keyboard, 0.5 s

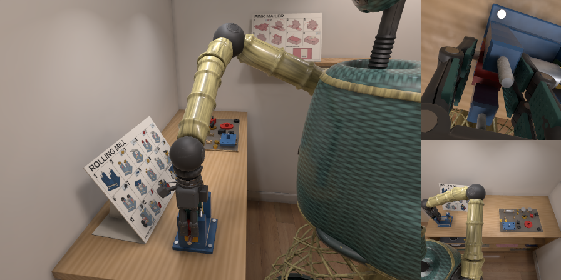R -60 522 524, 0 100 0, 14 0 99, 42. Base. Camera 624, -1 44 90, 100 1 0

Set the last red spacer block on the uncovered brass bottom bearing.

> r23 x1
